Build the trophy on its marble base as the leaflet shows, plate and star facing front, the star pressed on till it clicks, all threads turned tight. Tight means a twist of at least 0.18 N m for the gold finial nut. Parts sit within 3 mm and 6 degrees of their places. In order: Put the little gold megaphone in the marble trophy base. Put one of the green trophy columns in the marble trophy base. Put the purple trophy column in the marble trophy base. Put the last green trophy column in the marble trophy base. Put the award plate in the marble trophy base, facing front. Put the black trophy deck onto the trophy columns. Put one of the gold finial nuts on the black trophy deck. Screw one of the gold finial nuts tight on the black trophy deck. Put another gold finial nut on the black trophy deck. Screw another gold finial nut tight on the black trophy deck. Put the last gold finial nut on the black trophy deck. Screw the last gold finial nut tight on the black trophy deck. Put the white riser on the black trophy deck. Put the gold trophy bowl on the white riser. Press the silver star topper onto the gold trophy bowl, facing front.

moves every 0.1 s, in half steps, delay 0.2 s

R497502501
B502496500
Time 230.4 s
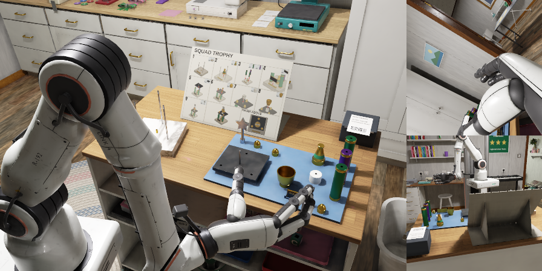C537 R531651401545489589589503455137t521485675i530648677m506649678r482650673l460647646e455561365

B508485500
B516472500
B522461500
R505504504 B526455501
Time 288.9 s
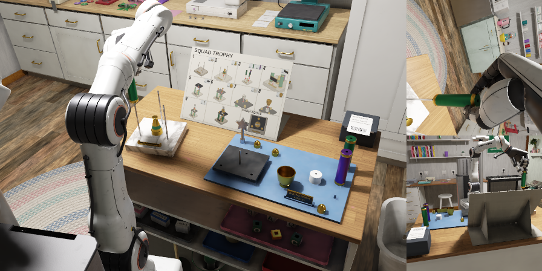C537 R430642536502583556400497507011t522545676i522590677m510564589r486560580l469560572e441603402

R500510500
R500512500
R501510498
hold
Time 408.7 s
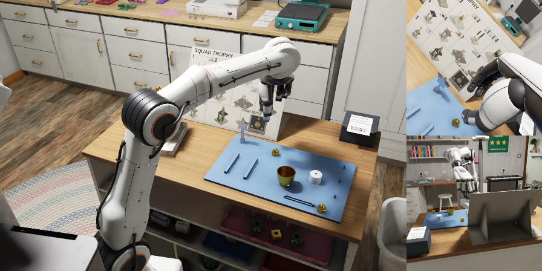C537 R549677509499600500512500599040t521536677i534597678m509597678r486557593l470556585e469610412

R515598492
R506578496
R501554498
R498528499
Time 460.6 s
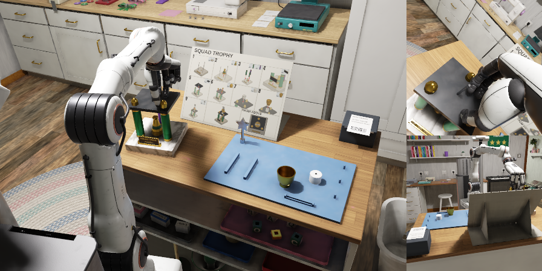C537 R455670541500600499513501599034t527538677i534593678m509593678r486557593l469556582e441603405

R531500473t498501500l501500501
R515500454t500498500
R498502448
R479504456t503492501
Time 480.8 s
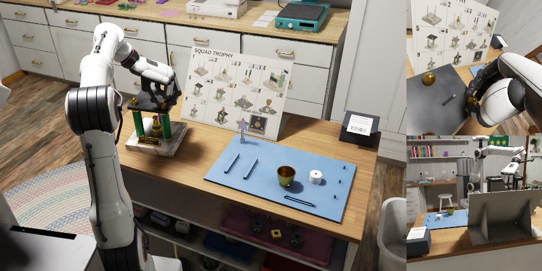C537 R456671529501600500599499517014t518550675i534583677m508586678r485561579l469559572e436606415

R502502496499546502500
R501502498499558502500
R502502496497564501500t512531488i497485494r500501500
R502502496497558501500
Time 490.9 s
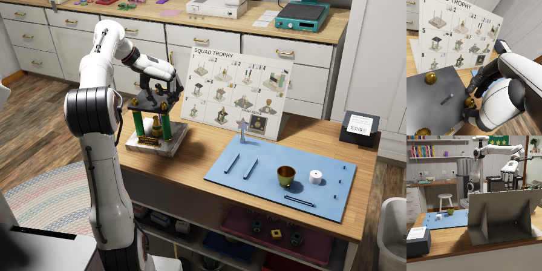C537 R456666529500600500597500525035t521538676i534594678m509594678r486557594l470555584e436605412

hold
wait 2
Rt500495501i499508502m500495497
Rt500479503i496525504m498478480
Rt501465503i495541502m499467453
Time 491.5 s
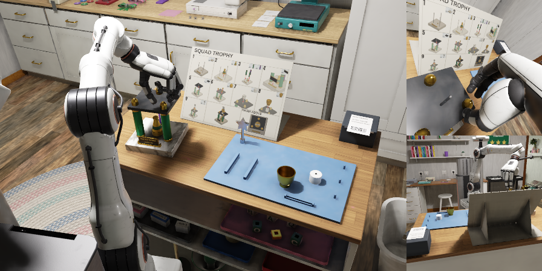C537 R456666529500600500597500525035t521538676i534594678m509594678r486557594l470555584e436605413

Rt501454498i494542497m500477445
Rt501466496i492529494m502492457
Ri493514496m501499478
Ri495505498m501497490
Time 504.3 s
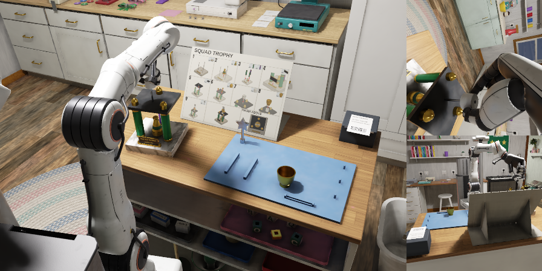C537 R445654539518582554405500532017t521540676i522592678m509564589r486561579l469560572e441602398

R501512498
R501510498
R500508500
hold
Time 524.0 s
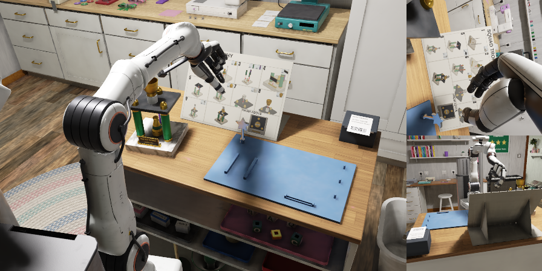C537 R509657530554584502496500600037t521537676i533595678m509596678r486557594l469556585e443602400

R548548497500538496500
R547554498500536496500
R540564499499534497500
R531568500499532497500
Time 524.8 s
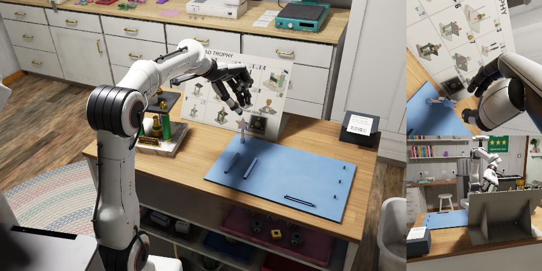C537 R526679527549584476544500590038t521537677i533595678m509596678r486557594l469556585e449606416

R498502499
hold
R498504499t500505499i500499500m500497500
R497514496t500507499i500497500m500495500
R497528496500502500500
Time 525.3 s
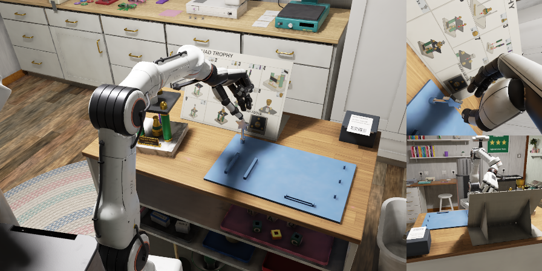C537 R526681528550583475545500590038t521537677i533595678m509596678r486557594l469556585e449606416

R497542496t500504500i500497500m500495500
R495550497t500503500i500497500m500495500
R495546496i500497500m500495500
R497534496t500503500i500497500m500495500
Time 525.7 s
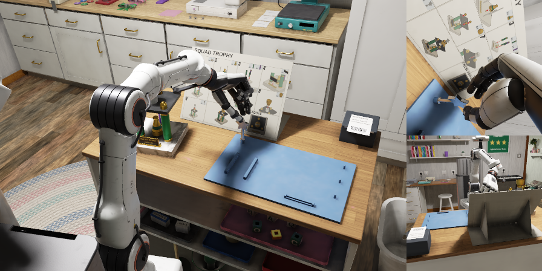C537 R526688527549583475545500589026t522544676i533592678m509590678r486557594l469556585e449607417

R498518499t500503500i500497500m500495500
R500506500t500503500i500497500m500495500
Rt500503500i500497500m500495500
Rt500503500i500496500m500495500
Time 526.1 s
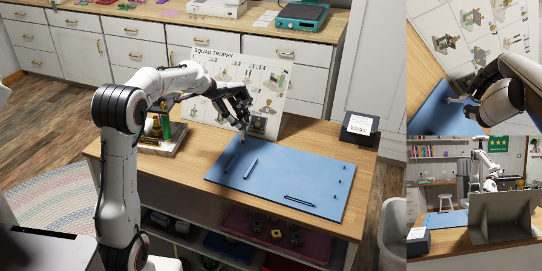C537 R525694527550583474545500589017t522547676i533588678m509583678r486557594l469556585e449607418

Rt500503500m500495500
Rt499504500i500496500m500495500
R498500499500502500500t499499500i500496500m500500499
Rm500501499
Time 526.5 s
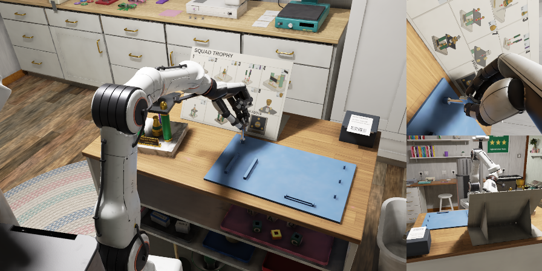C537 R526694527550583475545500589010t522550676i533584678m509578678r486557594l469556585e449607418

R498502499i500496500
Ri500496500
Ri500496500
Ri500495500
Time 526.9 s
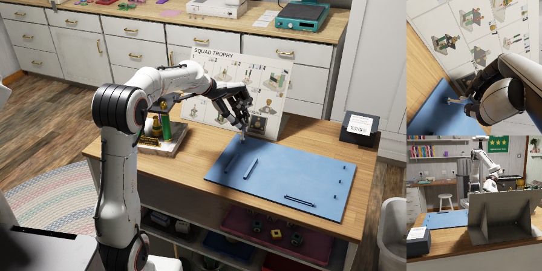C537 R525694527549583474546500589010t521549677i533580678m509579678r486557594l469556585e449607419

Rt501512497i499496498m500496498r500500498l501500498
Rt503523492i498492496m499490495r500500496l501501496
Rt504532488i497489494m499486493r500500496
Ri497487495r500500496l501501496
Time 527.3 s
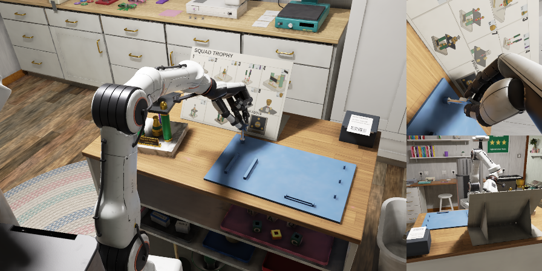C537 R525694527549583474546500589006t521550676i533577678m509578677r486557593l470556584e449607419

Rt503528489i497485494r500500496l501501497
Rr500500496l501501497
Rr500501496l500501497
Rr500501496l500500497
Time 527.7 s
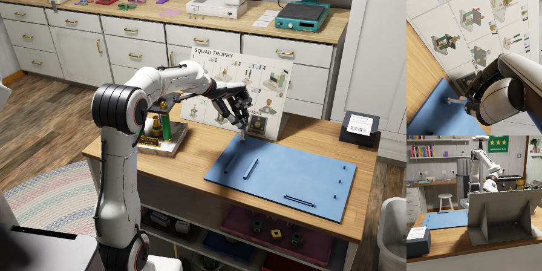C537 R525694527549583474546500589004t521552676i533578678m509578677r486557587l470557579e449607419

R498500499t503527490r499501496l500501497
hold
Rr499501497l500501497
hold
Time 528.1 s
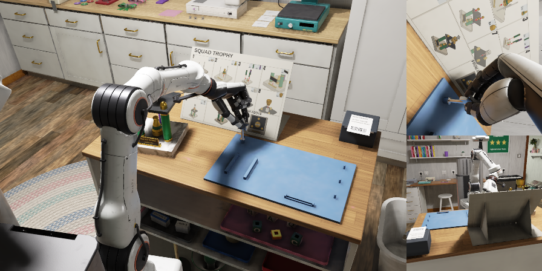C537 R525694527549583474546500589004t521552676i533578678m510578677r486558583l470558575e449607419

R499490497
R499474497r500502499
R498448499
R496426500500498500500
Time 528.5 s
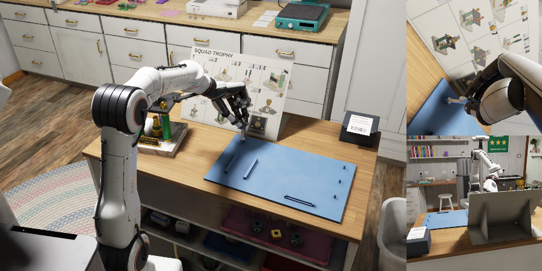C537 R525692527549583474546500589004t522552676i533578678m510578677r486559580l469559573e449607418

R487408500
R478402500500496500500
R467400504500496500500
R457404506500496500500
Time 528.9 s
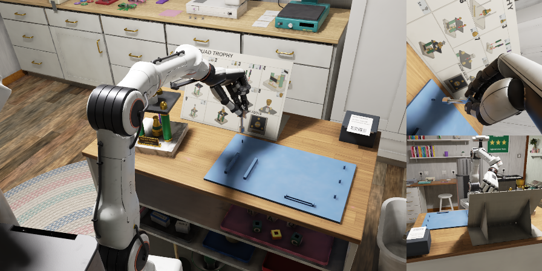C537 R523675527550583475545500589004t521553676i533578678m510578677r486560580l469559573e447605413

R445410509499496502500
R434416508499496502500
R424428510498496499500
R416438513498496499500
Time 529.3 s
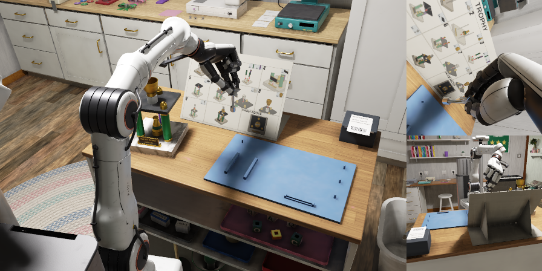C537 R513654529550583478541500591004t521553676i533578678m510578677r486560580l469559573e444604411

R409448514499494502500
R406454515499494502500
R404456514500496500500
R402458515498496499500
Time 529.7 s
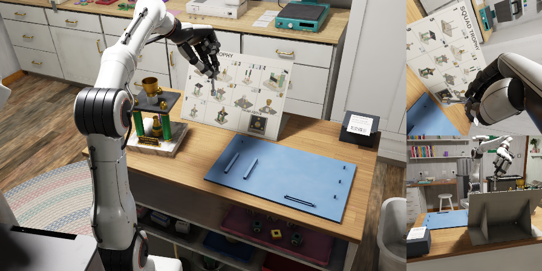C537 R495640532551583480537500593004t521553676i533578678m510578677r486560580l469559573e441604411

R404460516497494501500
R402460515
R402462515499496502500
R399466516500496500500
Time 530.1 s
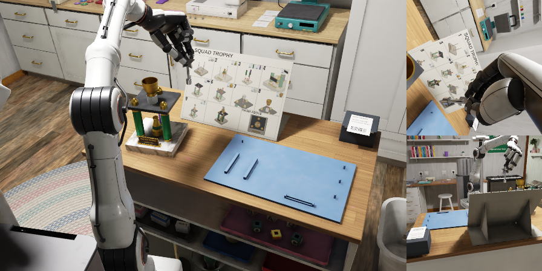C537 R474630535552583482533500594004t521553676i533578678m510578677r486560580l469559573e437606416

R402480515500496500500
R406500515
R425518513497498501500
R459536507
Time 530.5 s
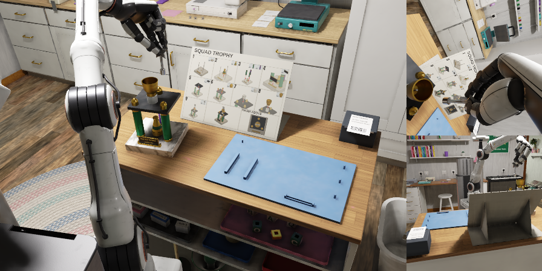C537 R452624539553583484530499595004t521553676i533578678m510578677r486560580l469559573e431609424

R488536501
hold
hold
hold
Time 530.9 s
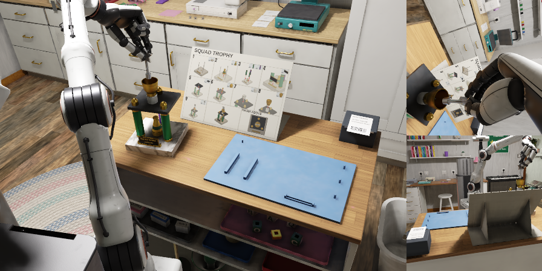C537 R444629540553583483530500595004t521553676i533578678m510578677r486560580l469559573e429609424

R501502498
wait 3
R504502497
hold
R501502498
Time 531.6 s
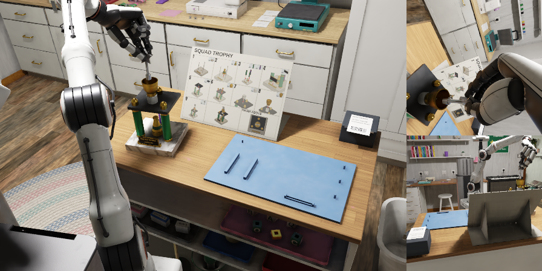C537 R444629540553583483530500595004t521553676i533578678m510578677r486560580l469559573e429609424

hold
R500504500
R501514503
R500526504501500498500
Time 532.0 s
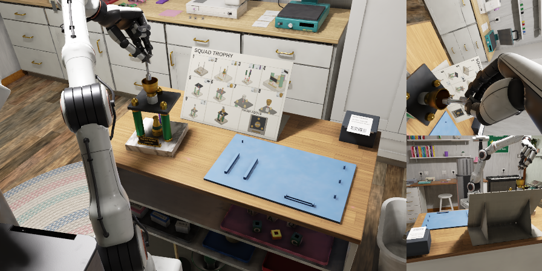C537 R444629540553583483530500595004t521553676i533578678m510578677r486560580l469559573e429609424

R501532503
R500530500
R501522498
R501514498
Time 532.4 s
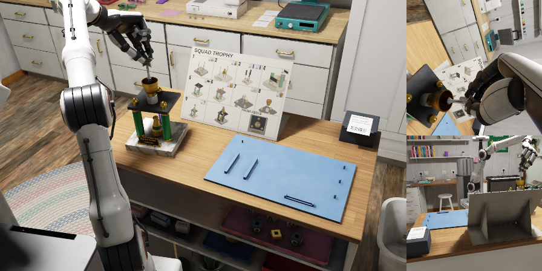C537 R444635541554583483530500595004t521553676i533578678m510578677r486560580l469559573e430609423

R501508498
R501510498
R501512498
R501514498
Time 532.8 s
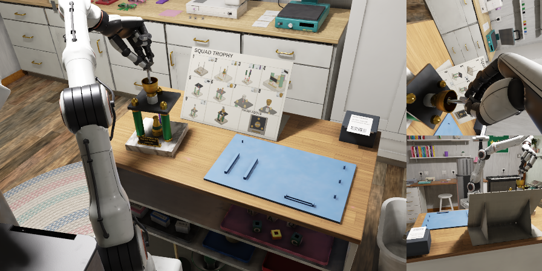C537 R444638541554583483530500595004t521553676i533578678m510578677r486560580l469559573e430608422

R501514498
R501512498
R501508498
hold
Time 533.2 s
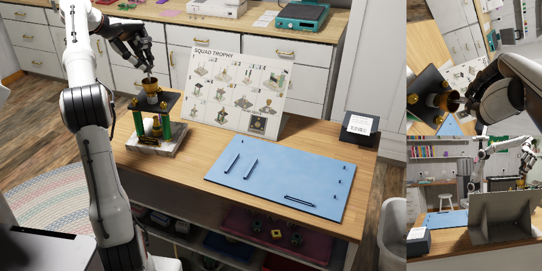C537 R444640541554583483530500595004t521553676i533578678m510578677r486560580l469559573e430608421

hold
hold
Rt502526490m498486493r500501499
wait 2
R501506498
R501512498
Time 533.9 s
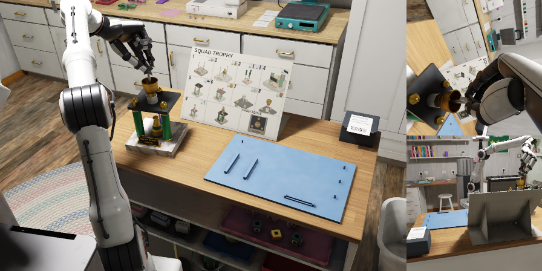C537 R444641541554583483530500595004t521552676i533578678m509578677r486561580l469559572e430608421

R501516498
R500516500
R500520500
R501526498
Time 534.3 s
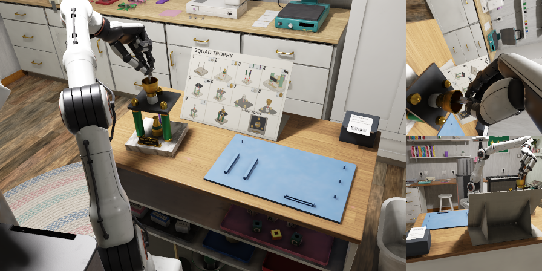C537 R444642541554583484530499595004t521553676i533578678m508578677r486561579l469559572e430608421

R501528498
R500530500t504528489i498487495m500487494
hold
hold
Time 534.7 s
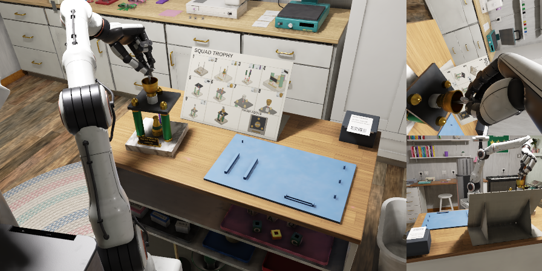C537 R444643541554583484530498595004t520553676i533577677m509578677r486561579l469559572e430608420

R500520500
R501510498
R501504498
R500498500
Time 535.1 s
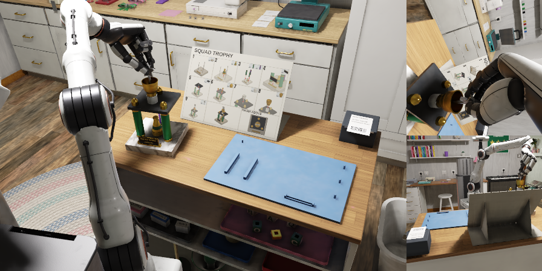C537 R444642541554583484530499595004t521553676i534578678m510578677r486561579l469559572e430608420

R500494500
R500492500
hold
hold
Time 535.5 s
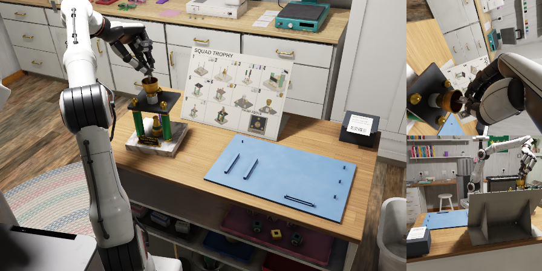C537 R444642541554583483530500595004t522552676i534578678m510578677r486561579l469559572e430608421

R498496499t501514495i498493497m499493497
R498500499t499500500i499500500m500499500
R498502499t500499500i500501500m500501500
Rt500499500i500502500m500502500
R501500498t500499500i501502500m500502500
R501494498t500498500i500503500m500503500
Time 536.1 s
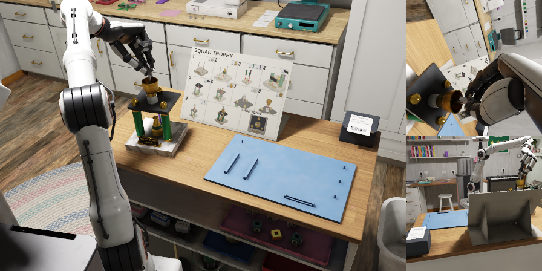C537 R444642541554583483530500595008t521550676i534579678m510579678r486561579l469559572e430608421

R501476498t500491500i500509500m500510500r500498505l501498504
R500456496t500486500i500514500m499515500l500498504
R501432485t500483500i500518500m499518500r500498510l501498508
R501416470t500482500i500518500m499518500r500498507l501499506
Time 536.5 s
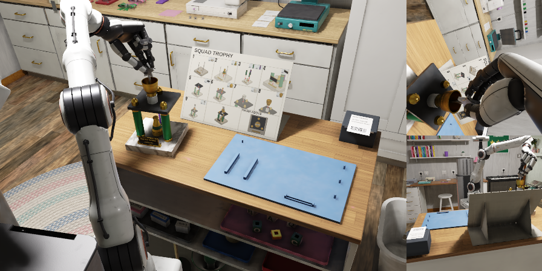C537 R444638541554583483530500595020t521545676i534586678m510586678r486560582l469558574e430608422

R500418445t500489500i500513500r500500505l500500504
R499432424r500500503l500500502
R498452430r500500503l500500503
R498468448498500499500l501499503
